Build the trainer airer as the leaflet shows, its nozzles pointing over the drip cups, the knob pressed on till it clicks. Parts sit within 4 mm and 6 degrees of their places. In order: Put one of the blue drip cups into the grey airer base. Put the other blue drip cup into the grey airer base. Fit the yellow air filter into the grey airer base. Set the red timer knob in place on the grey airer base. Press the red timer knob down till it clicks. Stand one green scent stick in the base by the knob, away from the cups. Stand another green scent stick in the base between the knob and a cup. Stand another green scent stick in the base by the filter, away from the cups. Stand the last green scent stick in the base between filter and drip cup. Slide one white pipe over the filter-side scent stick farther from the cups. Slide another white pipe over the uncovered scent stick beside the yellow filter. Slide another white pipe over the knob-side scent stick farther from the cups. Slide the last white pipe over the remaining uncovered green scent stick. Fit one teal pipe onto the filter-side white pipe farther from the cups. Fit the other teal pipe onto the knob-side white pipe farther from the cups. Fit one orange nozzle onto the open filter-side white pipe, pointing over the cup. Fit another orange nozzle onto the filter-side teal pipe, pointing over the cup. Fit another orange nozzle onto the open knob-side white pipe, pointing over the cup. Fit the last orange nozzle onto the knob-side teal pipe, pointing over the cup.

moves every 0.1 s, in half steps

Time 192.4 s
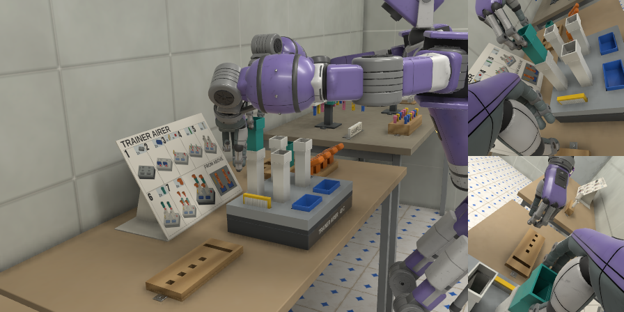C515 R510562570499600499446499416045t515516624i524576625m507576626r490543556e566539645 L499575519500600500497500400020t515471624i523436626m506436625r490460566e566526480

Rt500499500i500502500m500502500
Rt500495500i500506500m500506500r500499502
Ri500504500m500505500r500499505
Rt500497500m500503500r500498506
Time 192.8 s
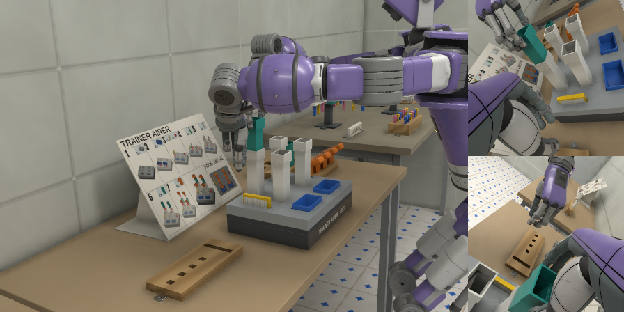C515 R510562570499600499446499416055t515512624i524581625m507582626r490541559e566539645 L499575519500600500497500400020t515471624i523436626m506436625r490460566e566526480

Rr500498506
Rt500501500m500499500r500499505
hold
R500496500r500500502
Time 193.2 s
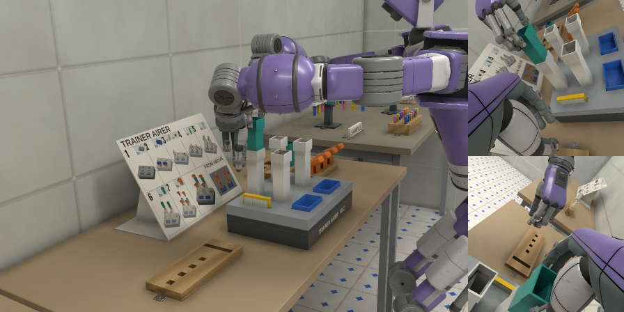C515 R510562570499600499446499416054t515512624i524581625m507581626r490540565e566539645 L499575519500600500497500400020t515471624i523436626m506436625r490460566e566526480

R500478500e496480501
R501458504r500500501
R505436524
R513430548
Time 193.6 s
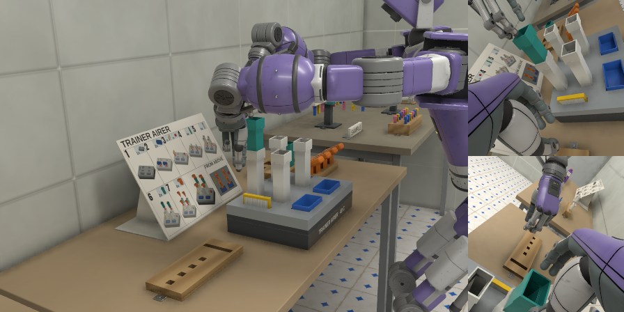C515 R511552573499600499446499416054t515513624i524581625m507581626r490540566e566535646 L499575519500600500497500400020t515471624i523436626m506436625r490460566e566526480

R523462581
R531510606
R534538617501500497500
R536542621e555538602
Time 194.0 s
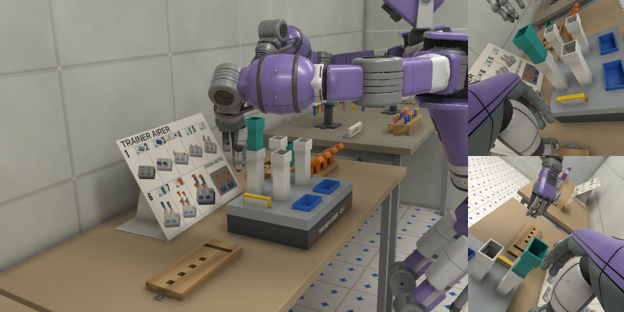C515 R517553594499600499446499416054t515513624i524581625m507581626r490540566e571537662 L499575519500600500497500400020t515471624i523436626m506436625r490460566e566526480

R535544619e561534596
R534542615e567532588
R535544619
R536544621
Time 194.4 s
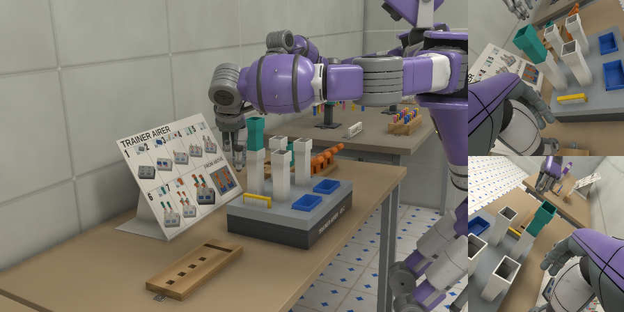C515 R524562618499600499446499416054t515513624i524581625m507581626r490540566e585544681 L499575519500600500497500400020t515471624i523436626m506436625r490460566e566526480

R536542616
R536542616
R534542617
R534542617502498499500
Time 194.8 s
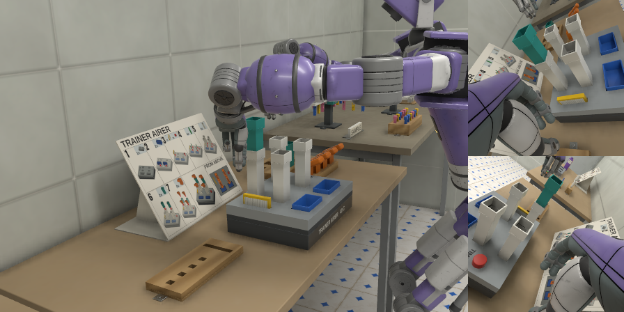C515 R532571642499600499446499416054t515513624i524581625m507581626r490540566e602549694 L499575519500600500497500400020t515471624i523436626m506436625r490460566e566526480

R534542617e578498543
R534542617e576492537
R534542615e568492529
R534544617e564492524
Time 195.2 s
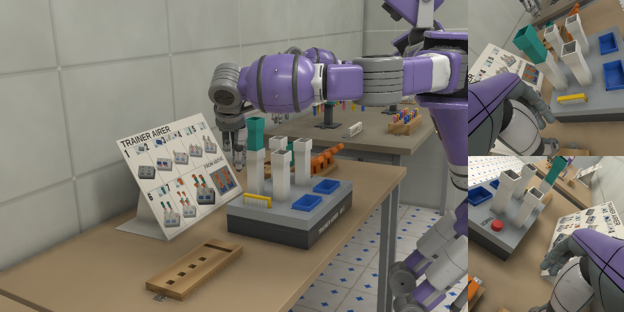C515 R539580666499600499446499416054t515513624i524581625m507581626r490540566e618548702 L499575519500600500497500400020t515471624i523436626m506436625r490460566e566526480

R531550606
R527554594
R521556569
R514554544
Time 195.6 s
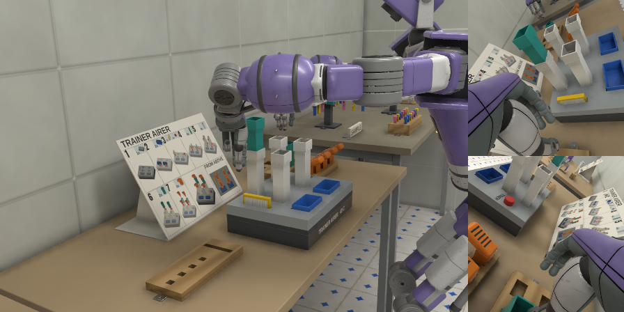C515 R545590684499600499446499416054t515513624i524581625m507581626r490540566e627548704 L499575519500600500497500400020t515471624i523436626m506436625r490460566e566526480

R508556527
R505558517
R503558510
R501556504
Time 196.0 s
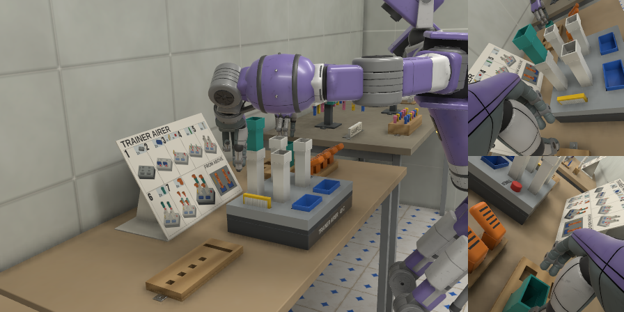C515 R546602687500600500446499416054t515513624i524581625m507581626r490540566e629551704 L499575519500600500497500400020t515471624i523436626m506436625r490460566e566526480

R501554502
R499544498
R499526498
hold
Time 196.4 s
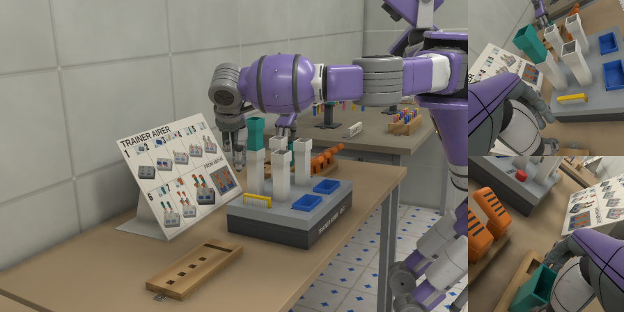C515 R546610687500600500446500416054t515513624i524581625m507581626r490540566e628555702 L499575519500600500497500400020t515471624i523436626m506436625r490460566e566526480

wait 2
Rt500505500i500495500m500495500
hold
Rt500505500i500495500m500495500
Rt500504500i500495500m500494500
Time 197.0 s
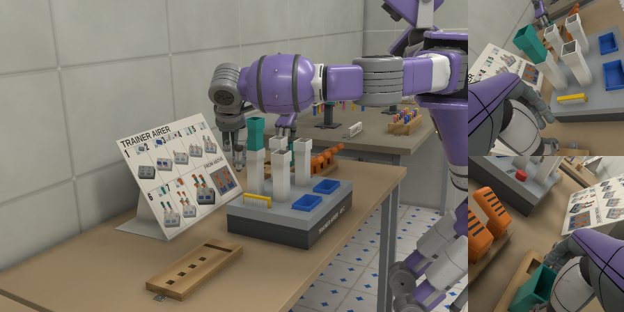C515 R546610687500600500446500416045t515516624i524577625m507576626r490540566e628555702 L499575519500600500497500400020t515471624i523436626m506436625r490460566e566526480

Rt500499500i499495500m500499500
Rt500505500i499498500m500497499
Rt501518497i499494499m499493498r500500497
Rt502529493i499489497m499488496
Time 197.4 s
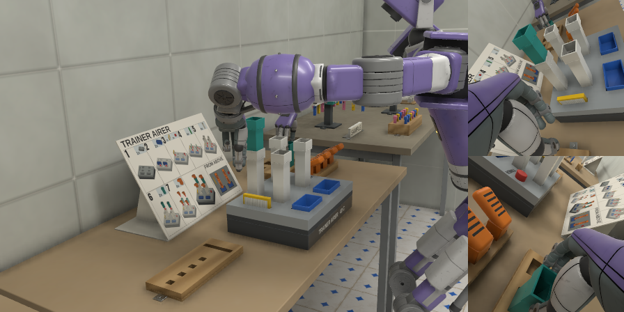C515 R546610687500600500446500416043t515518624i524575626m506575625r490540565e628554702 L499575519500600500497500400020t515471624i523436626m506436625r490460566e566526480

R500488500t502529492i499487497m499487496r500500497
R500468500t502529492i499484497m500484495r500500497
R498442492r500500497e499474509
R495416476499500498500r500500497
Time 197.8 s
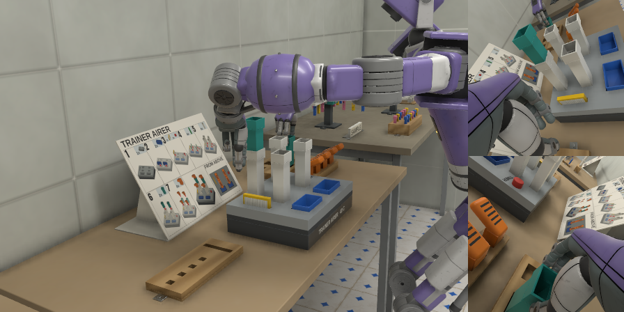C515 R545601686500600500446500416041t515518624i524574626m507575625r490540561e629552703 L499575519500600500497500400020t515471624i523436626m506436625r490460566e566526480

R489408451497500499500r500500497
R484418423495500497500
R480426402493500498500t503529492r500501497
R478430396493500498500
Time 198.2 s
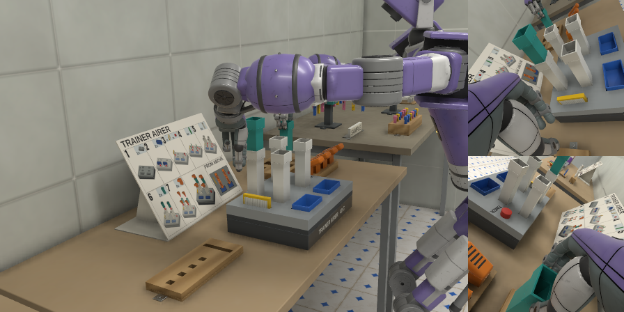C515 R542585669501600497446498416041t515518624i524574626m507575625r490541558e624549703 L499575519500600500497500400020t515471624i523436626m506436625r490460566e566526480

R477432394493500498500
R476432396r500501499e442494482
R478432396495498497500e437492478
R477430394493498498500e431486473
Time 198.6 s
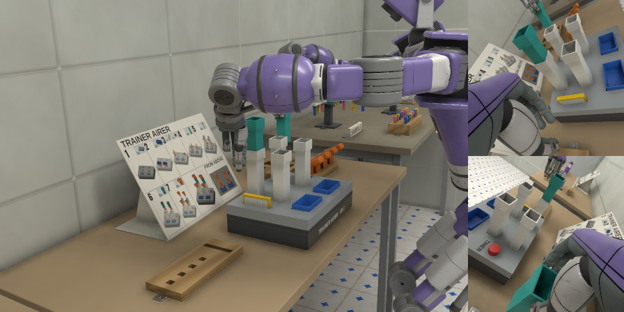C515 R537571648503600493447496415041t515518624i524574626m507574625r490542556e612548700 L499575519500600500497500400020t515471624i523436626m506436625r490460566e566526480

R478432396493500498500r500501499e429488468
R477430394493500498500e425484461
R478430396493500498500
R479432398494500500500
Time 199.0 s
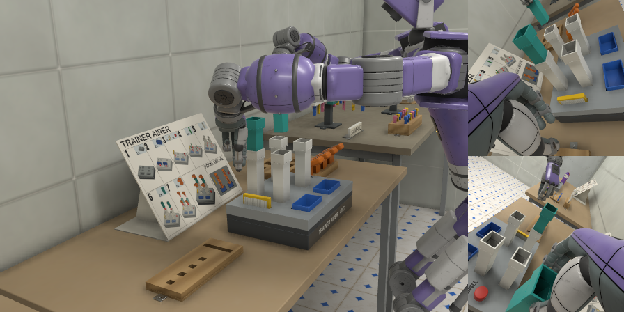C515 R533556626504599489447493416041t515518624i524574626m507574625r490543555e597544692 L499575519500600500497500400020t515471624i523436626m506436625r490460566e566526480

R479434398494500500500
R479436398494500500500
R481460414496500499500
R486500435496500499500
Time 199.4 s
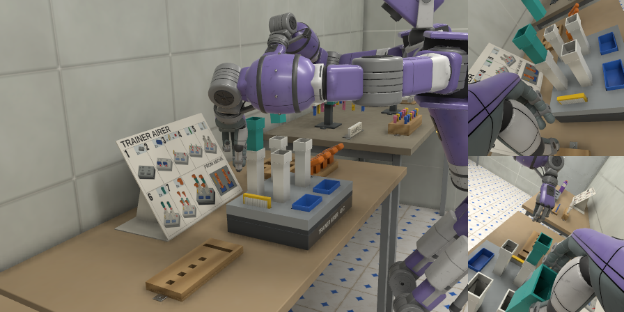C515 R528546607505599486447491416041t515518624i524574626m507574625r490543555e583539680 L499575519500600500497500400020t515471624i523436626m506436625r490460566e566526480

R492530461
R497542482
R499534496
hold
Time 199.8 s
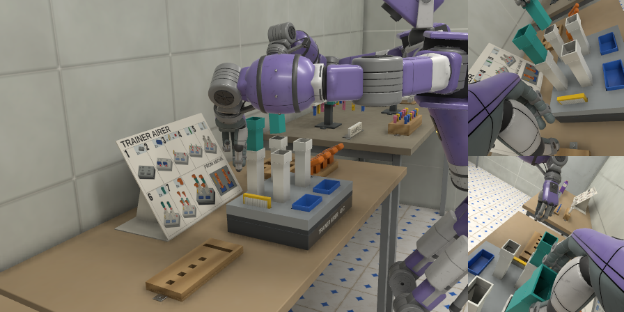C515 R528553603505599485447490416041t515518624i524574626m507574625r490543555e582543678 L499575519500600500497500400020t515471624i523436626m506436625r490460566e566526480

R501504502
hold
R500500500
R500504500
R501510497500498500500
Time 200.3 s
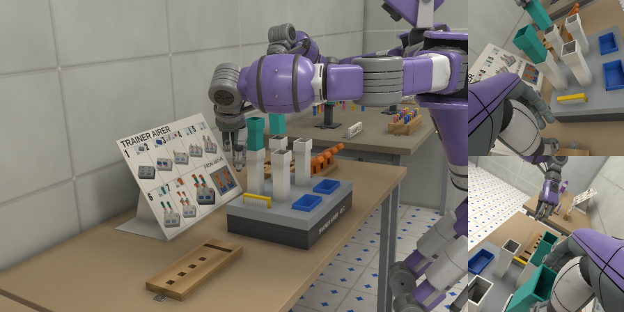C515 R528553603505599485447490416041t515518624i524574626m507574625r490543555e582544678 L499575519500600500497500400020t515471624i523436626m506436625r490460566e566526480

R501514497
R500512500e503500503
R501510502
R499506504
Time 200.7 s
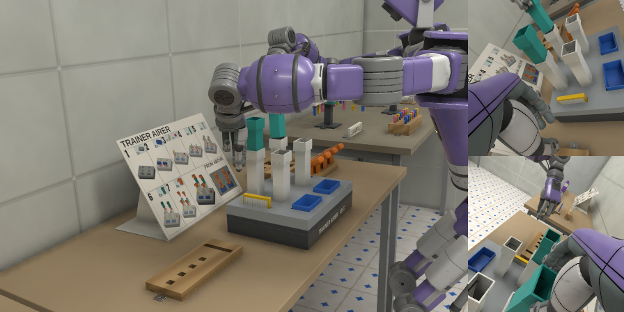C515 R528556603505599485447490416041t515518624i524574626m507574625r490543555e583544679 L499575519500600500497500400020t515471624i523436626m506436625r490460566e566525480

R499504504
R497502505
R500504500504500501500
R504508492509500503500
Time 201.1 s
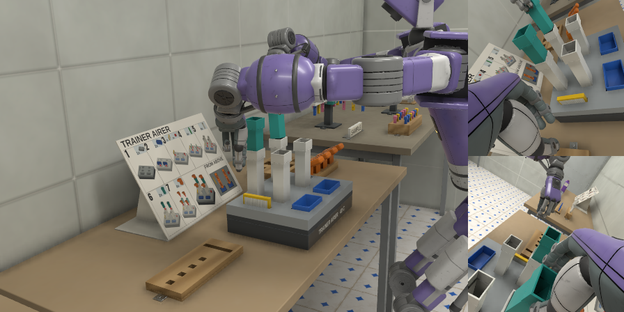C515 R528557604505599486447490416041t515518624i524574626m507574625r490543555e583544679 L499575519500600500497500400020t515471624i523436626m506436625r490460566e566526480

R507512481516500505500
R509518474521500508500
R507518477519500507500
R505516488
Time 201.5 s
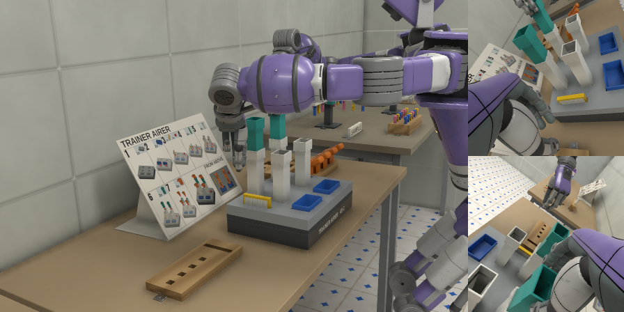C515 R529560600501600498448499415041t515518624i524574626m507574625r490543555e580543676 L499575519500600500497500400020t515471624i523436626m506436625r490460566e566526480

R501514497
R501510502500500500500
R500506500
hold
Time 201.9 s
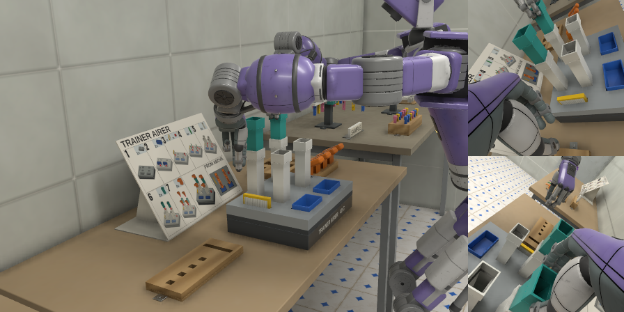C515 R529562600500600499448500415041t515518624i524574626m507574625r490543555e581543676 L499575519500600500497500400020t515471624i523436626m506436625r490460566e566526480

Rt504530492m499485496
hold
hold
hold
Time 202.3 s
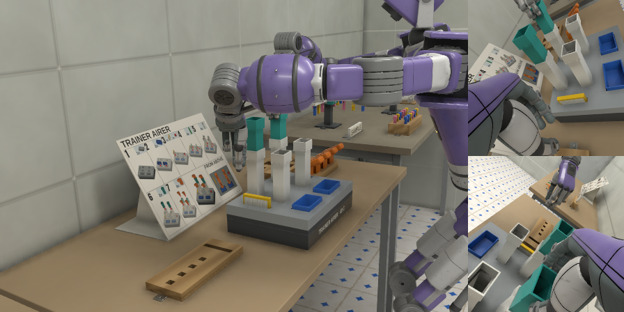C515 R529562600500600499448500415041t516518624i524574626m507574626r490543555e581543676 L499575519500600500497500400020t515471624i523436626m506436625r490460566e566526480

Rt501515497i499492498m499493498
Rt499500500i500499500m500499500
Rt500499500i500501500m500501500
Rt500499500i500502500m500502500
Rt500499500i500503500m500503500
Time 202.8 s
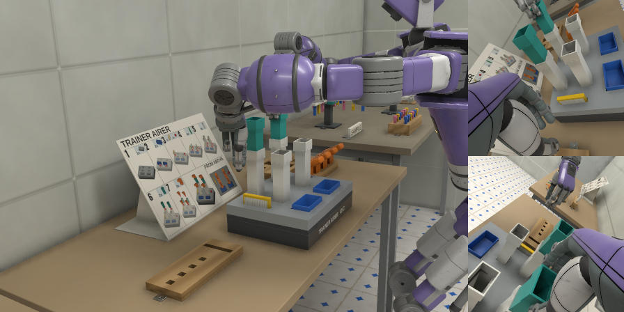C515 R529562600500600499448500415046t516516625i524576626m507576626r490543555e581543676 L499575519500600500497500400020t515471624i523436626m506436625r490460566e566526480

Rt500498500i500503500m500503500
Rt500495500i500505500m500505500r500499504
Rt500497500r500497506
Ri499502500r500498508
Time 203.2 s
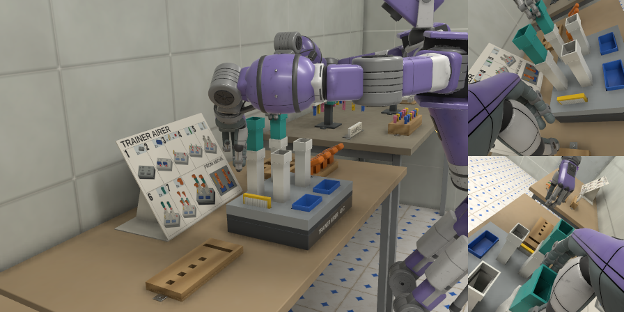C515 R529562600500600499448500415054t516512625i524581626m507581626r490541560e581543676 L499575519500600500497500400020t515471624i523436626m506436625r490460566e566526480

hold
Rr500500504
Rr500500503
R500492500
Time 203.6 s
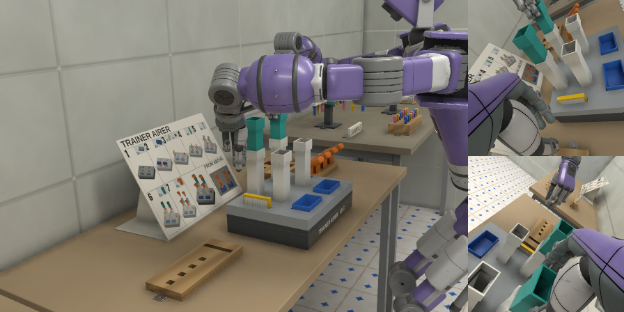C515 R529562600500600499448500415055t516512625i523581626m507582626r490540565e581543676 L499575519500600500497500400020t515471624i523436626m506436625r490460566e566526480

R500476500m500499500
R500464500
R500462500
R500472500
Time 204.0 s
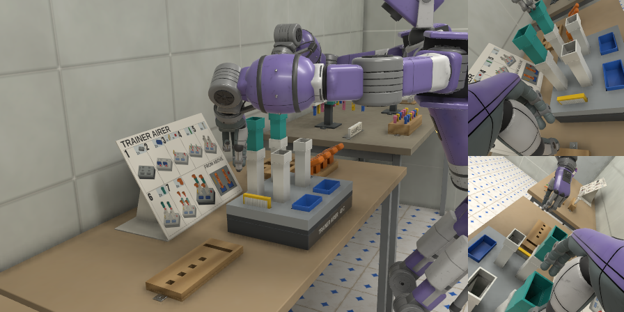C515 R529555600500600499448499415054t516512625i523581626m507581626r490540566e579540675 L499575519500600500497500400020t515471624i523436626m506436625r490460566e566526480

R500486500
R500496500
hold
hold
R501478502t499505500i500495500m500496500
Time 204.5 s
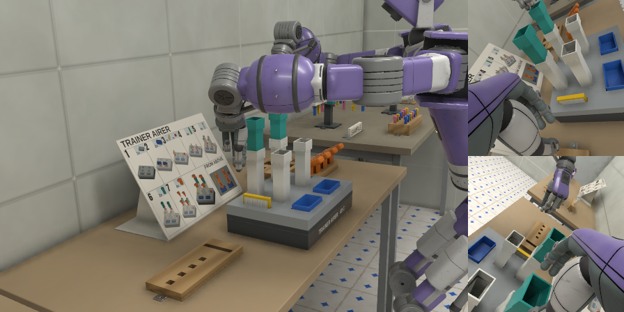C515 R529554600500600499448500415054t516512625i523581626m507581626r490540566e579539675 L499575519500600500497500400020t515471624i523436626m506436625r490460566e566526480

R504458507t500507500i500497500m500496499r500500499
R520454531t500502500m500497500r500500501
R537472560t500503499i500498499m500497499r500499500
R551514583t501512498i500493499m499493499r500500498e562512571
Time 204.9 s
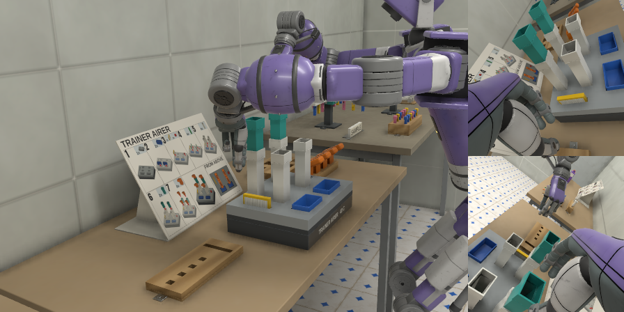C515 R533547606500600499448499415046t515516624i523578625m507577625r490540566e582536679 L499575519500600500497500400020t515471624i523436626m506436625r490460566e566526480

R555554590t500504500i500498500m500498500r500500499
R555576590502502499500t500498500i500501500m500502500r500501500
R555582590
R555580588i500502500r500500501
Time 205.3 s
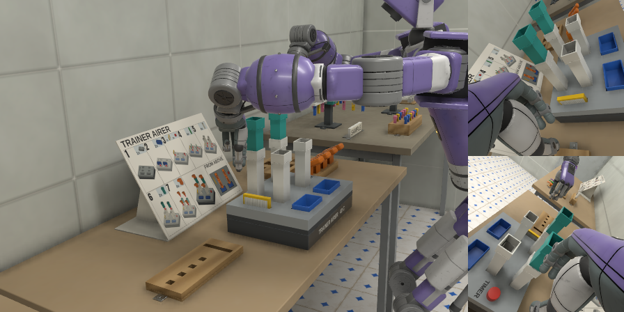C515 R544560624499600500447500415042t515519624i523576625m506576625r490541565e601544695 L499575519500600500497500400020t515471624i523436626m506436625r490460566e566526480

R555582588
R550586581
R545590572
R536584556
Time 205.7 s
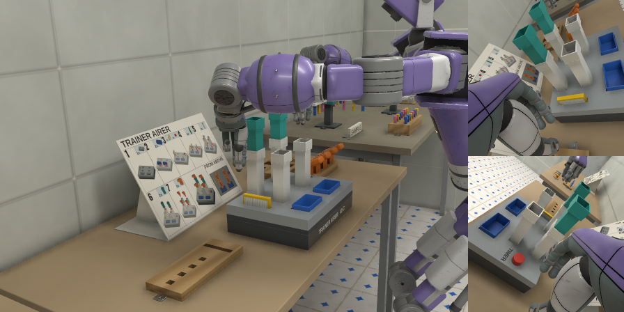C515 R555577641500600500447500415044t515517624i523577625m506577625r490540566e624547704 L499575519500600500497500400020t515471624i523436626m506436625r490460566e566526480

R525574540
R515564527
R510560520
R509558514e518500503
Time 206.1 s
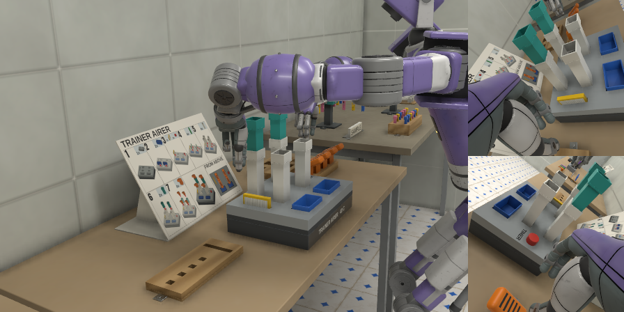C515 R559592647500600500447500415044t515517624i523577625m506577625r490540566e634547705 L499575519500600500497500400020t515471624i523436626m506436625r490460566e566526480

R507558510
R504560507
R504560505
R501562504
